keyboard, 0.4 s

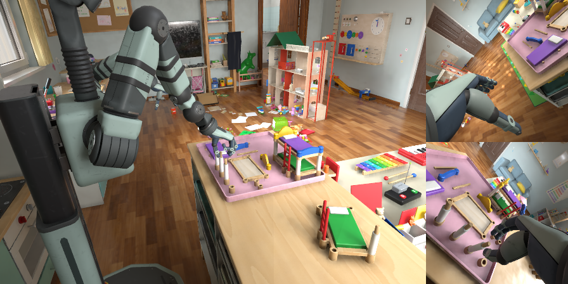R 12 442 856, 0 100 1, 96 0 28, 28, tips 12 19 104, 20 59 105, 6 60 105, -8 34 56. L -244 368 1233, -1 100 0, -87 -1 -49, 81, tips 13 10 103, 18 -89 104, 3 -89 105, -11 -90 102. Base. Camera 572, -3 42 91, 100 6 0

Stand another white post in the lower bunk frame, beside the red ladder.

R> d2 s1
